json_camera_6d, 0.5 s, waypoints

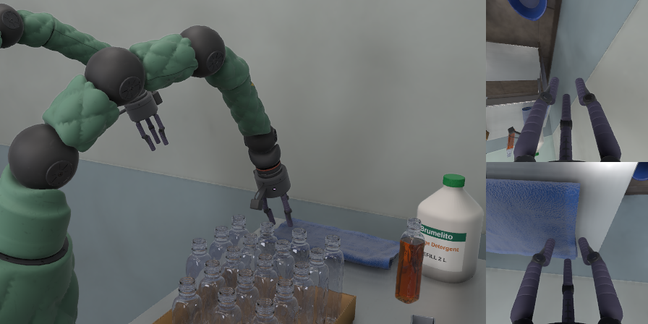R 104 145 1606, 25 84 49, -97 25 8, 44. L -243 -57 1776, 34 83 44, -25 -38 89, 32. Camera 621, 2 -96 -28
{"right": {"position": [0.104, 0.145, 1.606], "rotation": [0.055, 0.489, -0.871, -0.966, 0.248, 0.078], "gripper": 0.044}, "left": {"position": [-0.243, -0.057, 1.776], "rotation": [-0.906, 0.416, -0.075, -0.246, -0.375, 0.893], "gripper": 0.032}}

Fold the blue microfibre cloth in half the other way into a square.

{"right": {"position": [0.107, 0.164, 1.614], "rotation": [0.052, 0.497, -0.866, -0.967, 0.241, 0.080], "gripper": 0.044}, "left": {"position": [-0.244, -0.057, 1.775], "rotation": [-0.903, 0.423, -0.075, -0.251, -0.378, 0.891], "gripper": 0.032}}
